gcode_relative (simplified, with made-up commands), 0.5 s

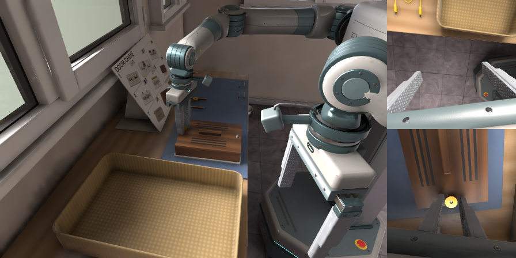R 699 25 829, 0 0 -100, 49 87 0, 33. L 503 486 975, 0 0 -100, 0 -100 0, 128. Base. Camera 704 732 1351, -5 -80 -60, -100 6 0

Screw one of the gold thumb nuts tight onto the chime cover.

T1 G91 G1 X-0.1 Y0.0 Z0.1 A0.1 B0.1 C55.7 S33.4
